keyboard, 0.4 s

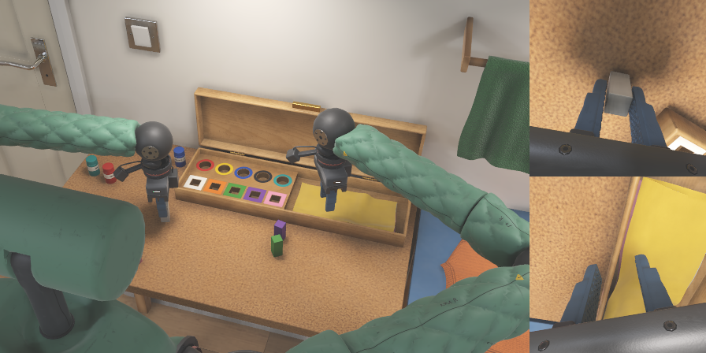R 146 974 1007, 0 100 1, -18 -1 98, 36. L -250 1040 1046, 0 100 0, -7 0 100, 24. Base. Camera 1882, 0 67 74, 100 0 0

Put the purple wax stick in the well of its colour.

R> a31 f3 s7 q15 z3 L> x7
